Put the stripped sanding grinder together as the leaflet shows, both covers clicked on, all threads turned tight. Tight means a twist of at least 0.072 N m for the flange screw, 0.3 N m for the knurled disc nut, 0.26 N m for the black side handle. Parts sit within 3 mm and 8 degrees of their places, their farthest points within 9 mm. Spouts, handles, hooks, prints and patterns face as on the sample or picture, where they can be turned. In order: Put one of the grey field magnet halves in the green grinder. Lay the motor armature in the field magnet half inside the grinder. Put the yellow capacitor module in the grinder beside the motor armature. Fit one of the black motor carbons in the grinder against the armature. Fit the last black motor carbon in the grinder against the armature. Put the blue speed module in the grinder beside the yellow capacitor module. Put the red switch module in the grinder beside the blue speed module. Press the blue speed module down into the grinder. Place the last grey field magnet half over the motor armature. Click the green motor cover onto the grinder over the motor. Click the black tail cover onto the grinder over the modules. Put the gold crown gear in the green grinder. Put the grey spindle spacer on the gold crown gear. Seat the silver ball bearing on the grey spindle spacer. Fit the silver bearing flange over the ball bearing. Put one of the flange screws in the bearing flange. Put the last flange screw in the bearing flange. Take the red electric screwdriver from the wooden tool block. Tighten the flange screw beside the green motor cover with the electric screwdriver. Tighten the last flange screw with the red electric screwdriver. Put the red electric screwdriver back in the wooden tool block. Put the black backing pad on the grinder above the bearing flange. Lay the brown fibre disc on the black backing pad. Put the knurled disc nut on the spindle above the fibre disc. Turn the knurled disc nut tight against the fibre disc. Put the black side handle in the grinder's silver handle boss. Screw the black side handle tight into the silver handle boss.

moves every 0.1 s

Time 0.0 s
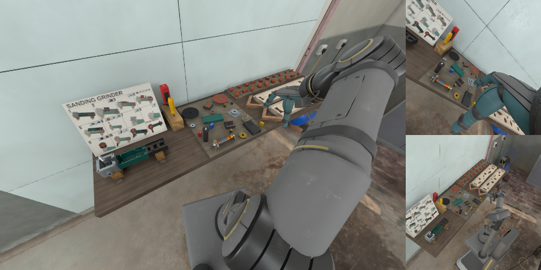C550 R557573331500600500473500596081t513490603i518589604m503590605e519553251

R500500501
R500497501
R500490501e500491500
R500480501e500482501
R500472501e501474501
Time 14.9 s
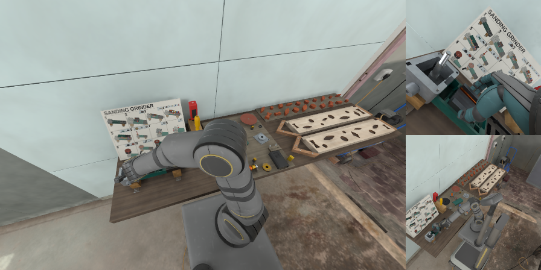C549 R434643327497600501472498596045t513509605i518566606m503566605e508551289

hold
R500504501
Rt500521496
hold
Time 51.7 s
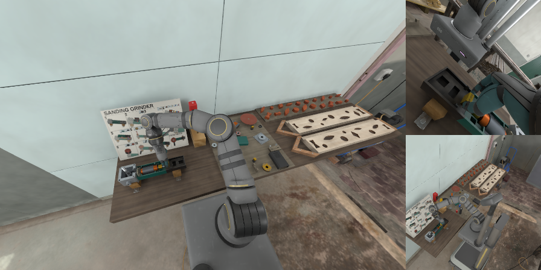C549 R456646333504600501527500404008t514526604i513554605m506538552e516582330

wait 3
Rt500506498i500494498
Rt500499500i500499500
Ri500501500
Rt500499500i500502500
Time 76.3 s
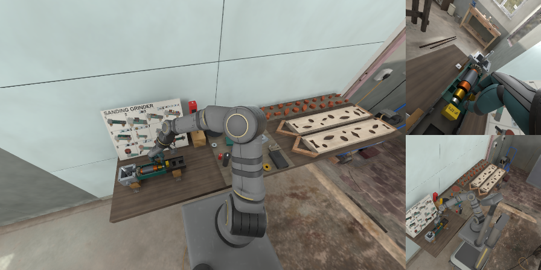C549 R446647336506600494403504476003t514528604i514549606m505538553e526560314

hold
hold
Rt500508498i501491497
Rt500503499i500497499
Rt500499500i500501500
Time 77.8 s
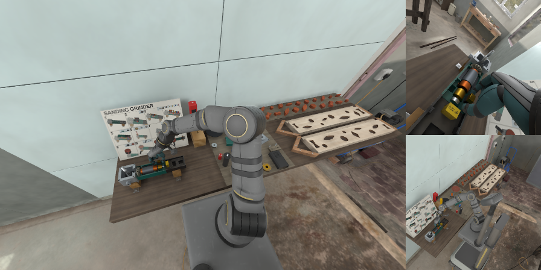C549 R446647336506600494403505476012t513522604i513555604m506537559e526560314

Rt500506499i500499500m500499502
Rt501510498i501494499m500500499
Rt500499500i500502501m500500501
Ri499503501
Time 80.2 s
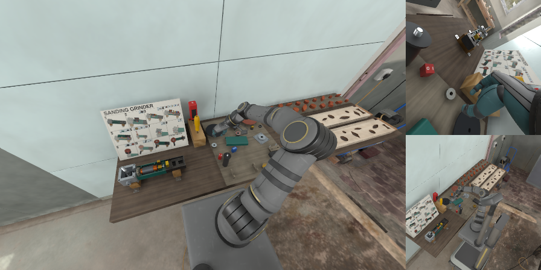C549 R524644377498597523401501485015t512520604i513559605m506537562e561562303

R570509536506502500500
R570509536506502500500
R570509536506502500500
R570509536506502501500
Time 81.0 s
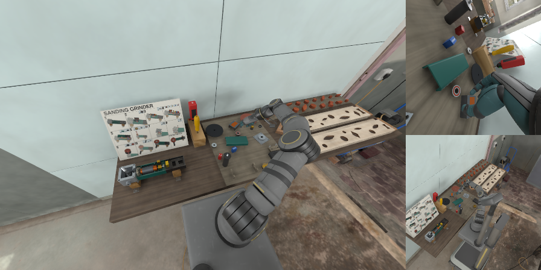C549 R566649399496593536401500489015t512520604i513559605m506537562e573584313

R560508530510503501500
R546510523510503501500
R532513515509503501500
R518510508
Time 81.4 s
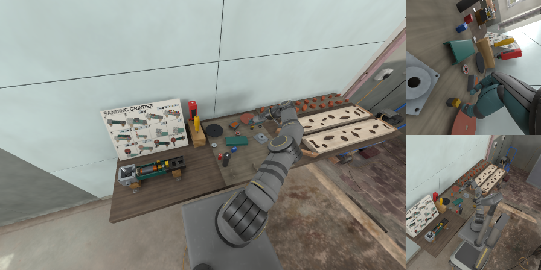C549 R580652405496589545400499492015t512520604i513559605m506537562e572599320

R509506504
hold
hold
hold
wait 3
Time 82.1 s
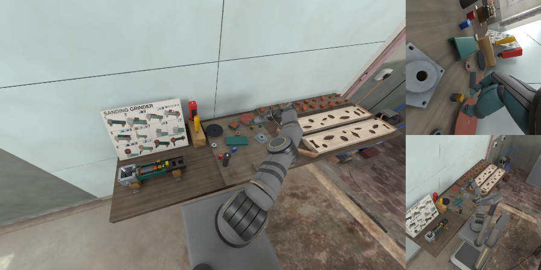C549 R582653406496588546400500493015t512520604i513559605m506537562e572602321

hold
R498499500
hold
hold
hold
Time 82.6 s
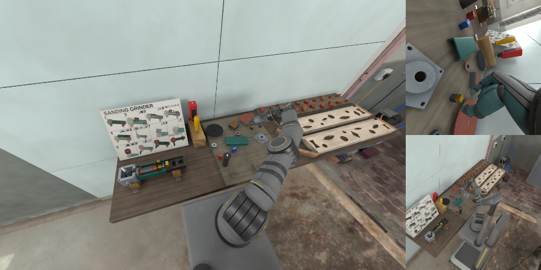C549 R581653406496589546400500493015t512520604i513559605m506537562e572601321

hold
R500505500
R500510499501499500500
R500514499
R500515499
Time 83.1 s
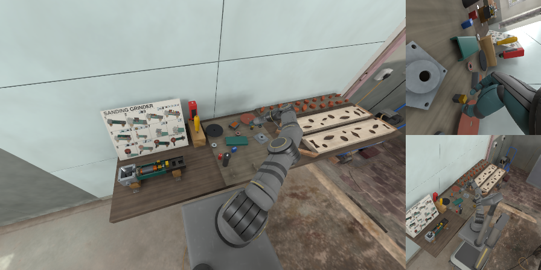C549 R582656406496588547400500492015t512520604i513559605m506537562e573602321

R499512500
R499509500
hold
hold
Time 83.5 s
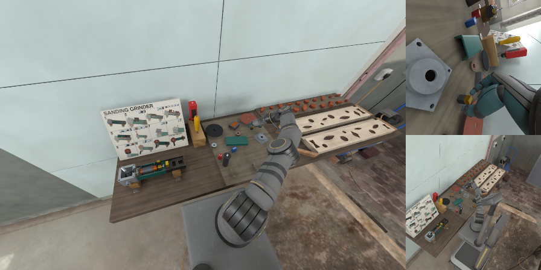C549 R581658406496588547400500492015t512520604i513559605m506537562e573604321

hold
Rt500503500i500498500
R500500500t500505500i500496500
Rt500505500i500496500
Rt500505500i500496500
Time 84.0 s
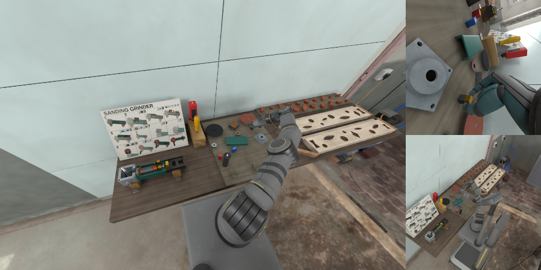C549 R581659406496588547400500492009t513524604i513555605m506537562e573604321

Rt500504500i500496500
Rt500504500i500496500
Rt500504500i500495500
Rt500504500i500495500
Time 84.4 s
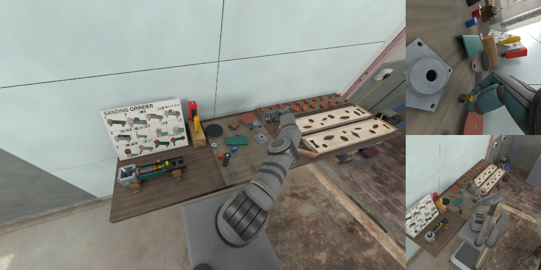C549 R581659406496588547400500492004t513528605i513552606m506537562e573604321

Rt500503499i500497499
Rt501507497i501494497m500500498
Rt501511496i502490496m500500497
hold
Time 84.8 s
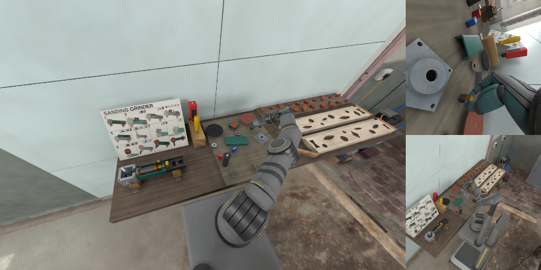C549 R581659406496588547400500492002t513529604i513551605m506537560e573604321

Rm500500497
Rm500500497
hold
hold
R496491498499499501500m500500497
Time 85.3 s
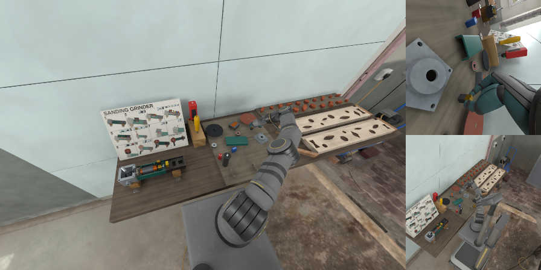C549 R581659406496588547400500492002t513529604i513551605m506537557e573604321

R491482495
R477477487498498503500
R462478478497497504500m500500498
R448480469497497504500
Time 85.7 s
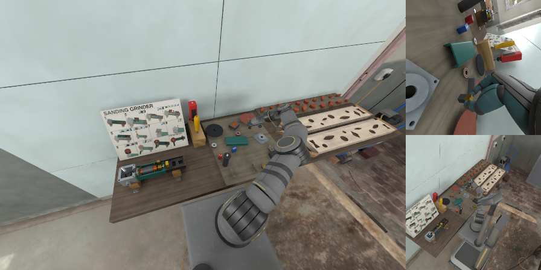C549 R574652402492589545401497490002t513529604i513551605m506537554e575596317

R439483462496497503500
R435485459497497503500
R433486458497497503500
R432487458497497503500
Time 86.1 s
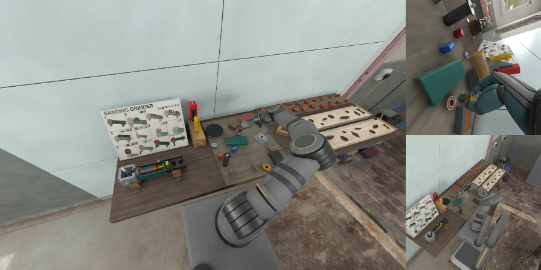C549 R555648391489590543401494487002t513529604i513551605m506537553e577580306

R432487459497497503500
R432487459497497503500
R432487459
R432488459497498502500
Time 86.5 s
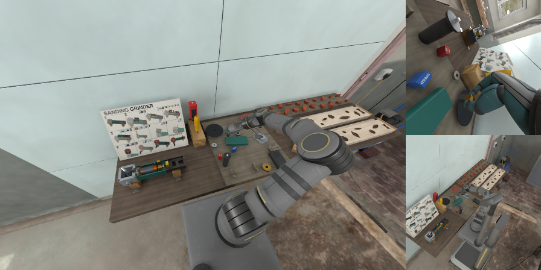C549 R535643379486590541402491485002t513529604i513551605m506537553e573569298

R433488459497498502500
R433489459497498502500
R434489459498498503500
R434489459498498503500
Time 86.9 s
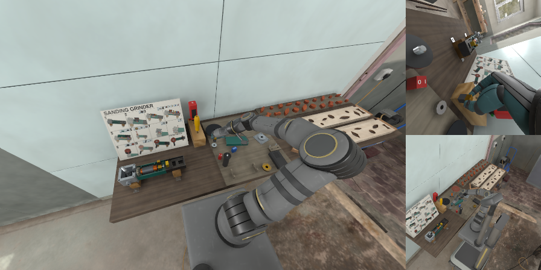C549 R514640366483591538402489484002t513529604i513551605m506537553e567560292

R434489459498498502500
R433489459497498502500
R433489459497498502500
R433490459497497502500
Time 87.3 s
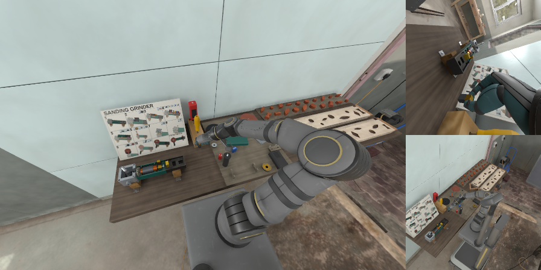C549 R494636354481591536403487482002t513529604i513551605m506537553e562556288

R434490459498497503500t502510497m500501499e485492499
R434491459498497503500
R434492459498498503500
R434495459497497503500
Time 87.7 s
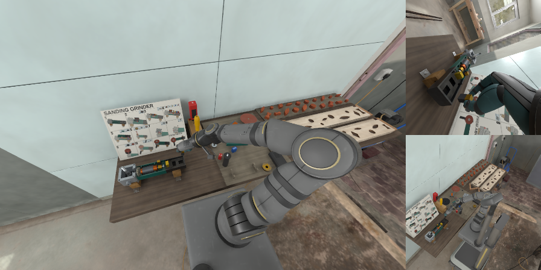C549 R473634342478592533403484480003t513529604i513551605m506538552e557553288

R434497460497497503500
R438504463496497504500
R445511467496497504500
R460518476496497504500
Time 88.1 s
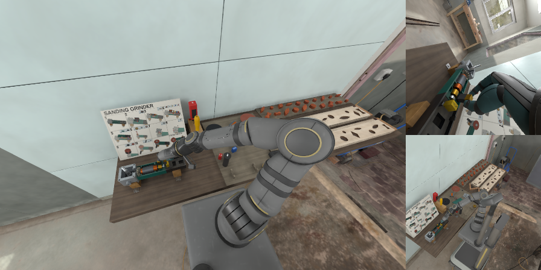C549 R455635331474592529405480478003t513529604i513551605m506538552e552554296

R475522484497497503500
R487518492
R495512496
hold
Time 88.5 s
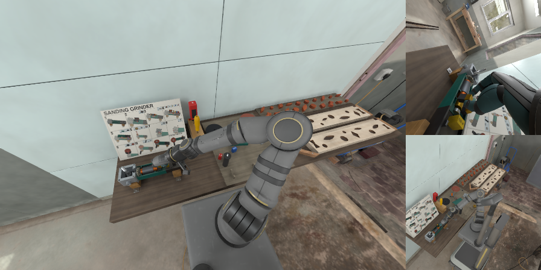C549 R450640327471592527406477476003t513529604i513551605m506538552e551559307

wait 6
R501500501
hold
hold
R501502502498499499500
R502504502497498498500
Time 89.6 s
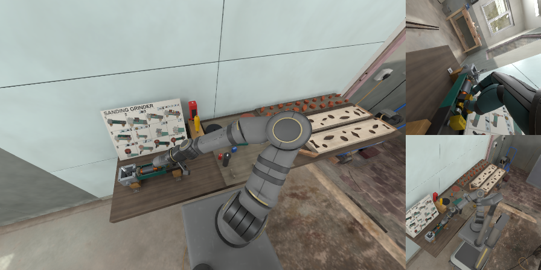C549 R450641327471592526406477476003t513529604i513551605m506538552e551560308

R502505500
R502504498
R502505498
R502505499
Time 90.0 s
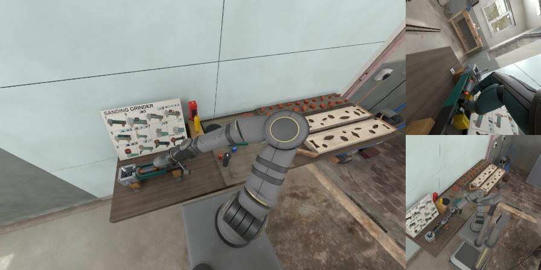C549 R450642327472593524406478475003t513529604i513551605m506538552e550560308

R503505500
R503503500
R501503500502499495500
R499503499505499490500
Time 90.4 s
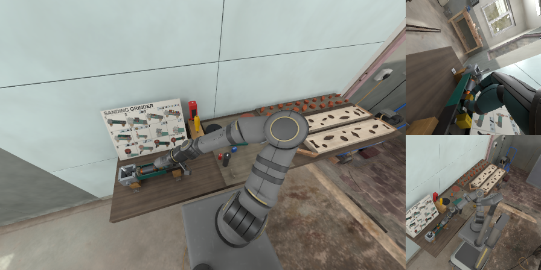C549 R451643327473593524406479475002t513530604i513551605m506538552e550560309

R496504498509498485500
R494504497512498484500
R495505497511499487500
R496505498509499492500
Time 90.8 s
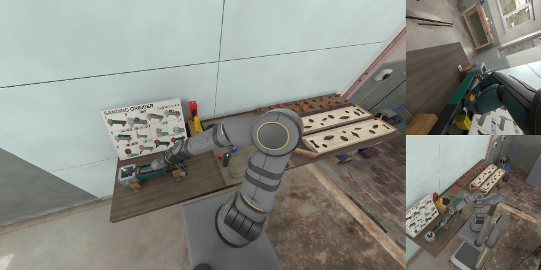C549 R450645326486593533404496472002t513530604i513552605m506538552e537551299

hold
R500503500
hold
hold
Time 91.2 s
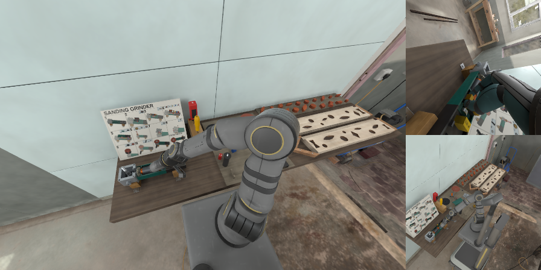C549 R449645326489592537404500471002t513530604i513552605m506538552e534550297

hold
Rt501506498i501492498
Rt500502499i500497499
Rt500499500i500501500
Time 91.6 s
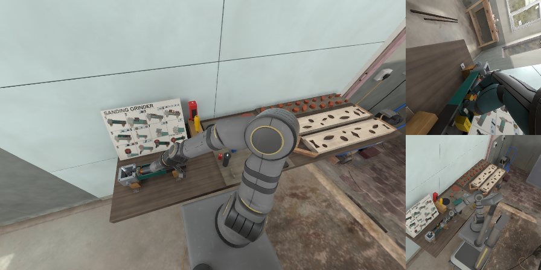C549 R449646326489592537404500471004t513529604i513553605m506538552e534550297

Rt500499500i500501500
Rt500498500i500502500
R500500501t500497500i500502500
Rt500497500i500503500
hold
Rt500497500i500501500m500499504
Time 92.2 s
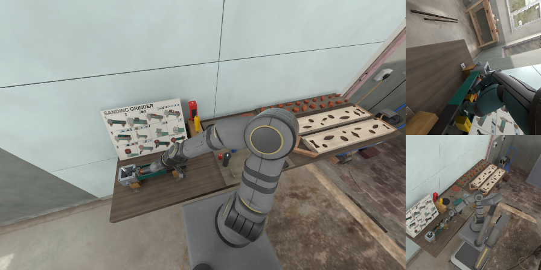C549 R449646326489592537404500471009t513526604i513556605m506538552e534550298

Rt500497500m500498506
Rm500499506
Rm499500505
Rm499500504
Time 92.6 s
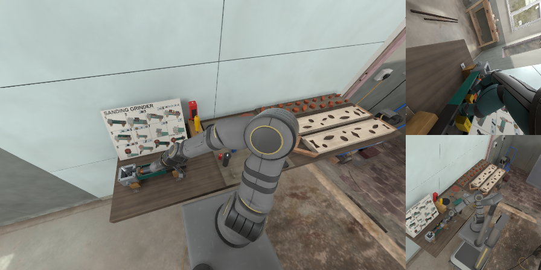C549 R449646326489592537404500471011t513523604i513556605m506536559e534550298

Rm500500502
Rt500499501m500500502
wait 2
R502489501e496494482
R505480503498499500500t500498500i500502500e496489469
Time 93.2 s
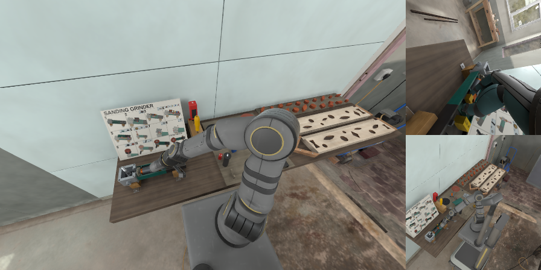C549 R449645326489592537404500471012t513522605i513556605m505536562e534550297

R521475509496498499500t500493500i500508500e501488462
R538478516493496497500e511492469
R556486523491496497500e522498481
R566494527491496496500e526502492
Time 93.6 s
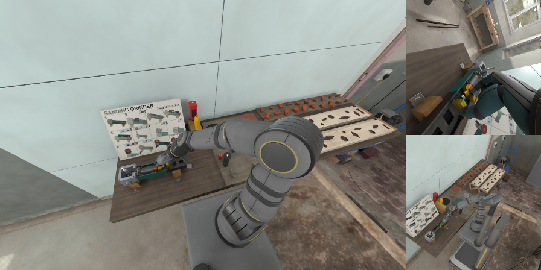C549 R460638330490595530405500468022t512516605i513564605m505536562e536547287

R571501529492496497500e526504498
R572505529493496497500e522505502
R572508529493497497500e520506505
R572509529494497497500e520507509
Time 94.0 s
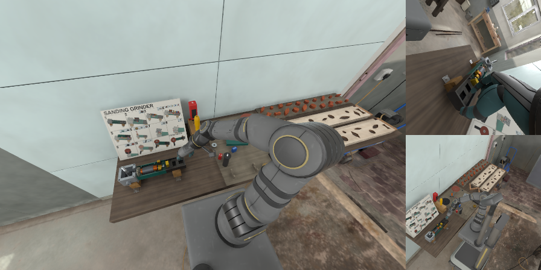C549 R481640339491597523407500464022t512515605i513564605m505536562e544548287

R572510529494498497500e522510513
R572511529494498497500e525512516
R572512529494498497500e527515519
R572513529494497497500e528518520
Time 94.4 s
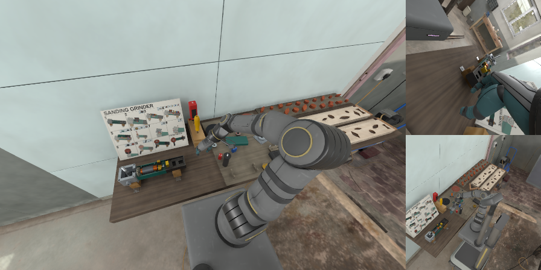C549 R503642347493598517408500462023t512515605i513564605m505536562e551551291

R572513529494497497500
R572513529494497497500
R572513529494497496500
R571512529493497496500
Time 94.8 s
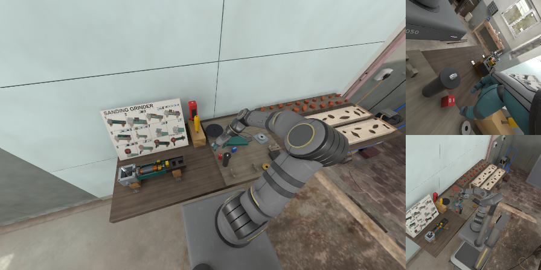C549 R524646355494599511409499459023t512515605i513564605m505536562e560558297

R567511527493496495500
R561510525492496495500
R547513519493496495500
R532514513494497496500
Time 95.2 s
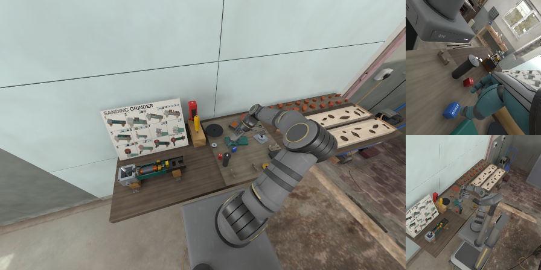C549 R542649362498600503411500455023t512515605i513564605m505536562e566567305

R517512508496498497500
R508507504
hold
hold
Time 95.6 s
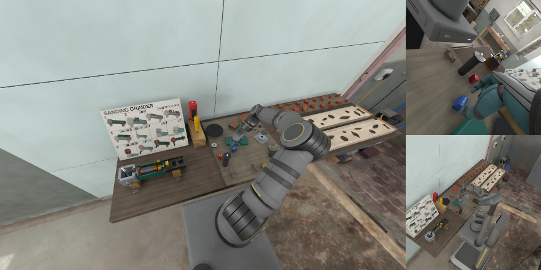C549 R545652363500600500411500454023t512515605i513564605m505536562e567570308

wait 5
R499500500
hold
hold
hold
R500505500
R500510499
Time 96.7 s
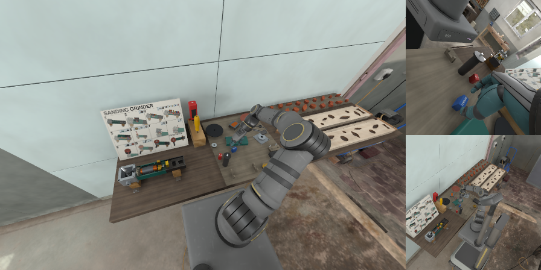C549 R545652363500600500411500454023t512515605i513564605m505536562e567570308

R500515499
R499516499
R499514500
R500510500
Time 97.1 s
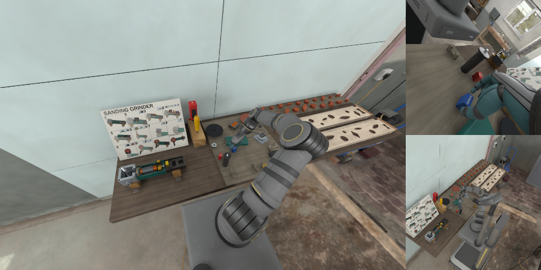C549 R545657363500600500411500454023t512515605i513564605m505536562e568572309

hold
hold
hold
Rt500505500i500497500
Rt500508500i500495500
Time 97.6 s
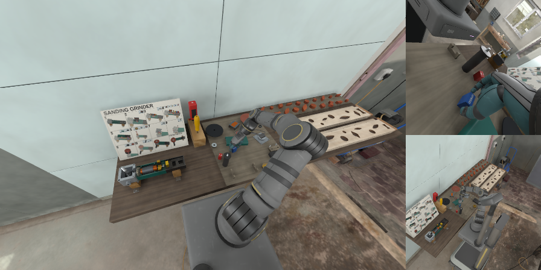C549 R545658363500600500411500454022t512516605i513564605m505536562e568573310

hold
Rt500506500i500495500
Rt500505500i500495500
Rt500505500i500495500
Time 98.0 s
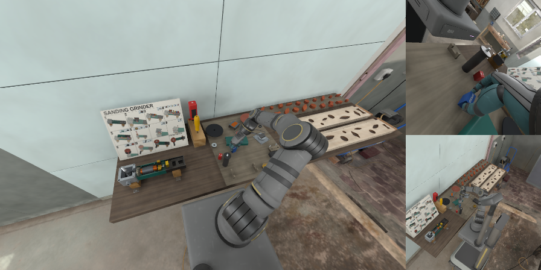C549 R545658363500600500411500454011t513523605i513559606m505536562e568573310

Rt500503499i500497499
Rt501508497i501493498m500500499
Rt501512496i501489497m500500497
Rt501513496i501488497
Rm500500497
